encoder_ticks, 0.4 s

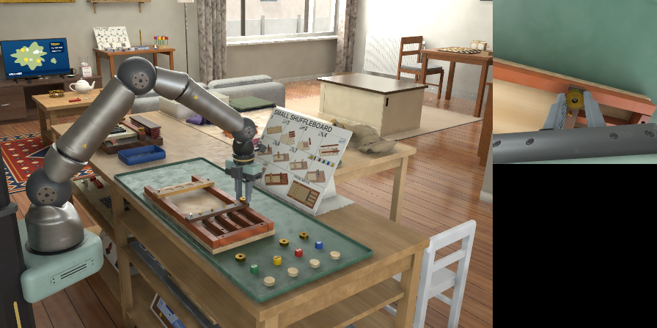R joints 37 35 11 92 -8 53 -26, 530 -273 78, 0 0 -100, 5 -100 0, 25. Torso joints 407. Base. Camera -558 -1156 693, 73 59 -34, 63 -78 0
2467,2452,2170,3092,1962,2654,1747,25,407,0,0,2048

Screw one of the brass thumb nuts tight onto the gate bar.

2372,2447,2037,3093,2055,2650,2238,0,407,0,0,2048
